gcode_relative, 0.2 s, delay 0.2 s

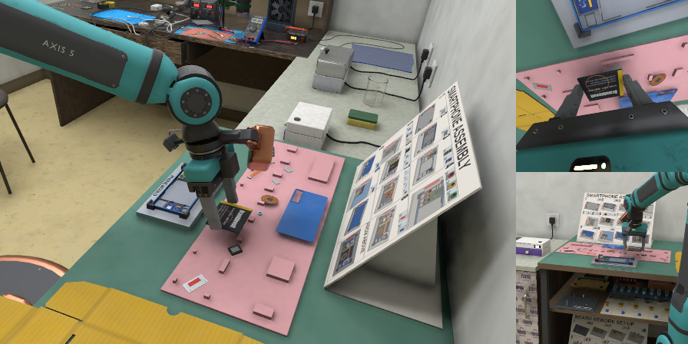R 549 225 54, 28 0 -96, 0 100 0, 73. Camera 749 -311 523, -21 81 -55, 95 31 9

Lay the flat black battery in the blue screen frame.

G91 G1 X-35.5 Y16.2 Z-2.7 A0.0 B0.0 C0.2 S70.5
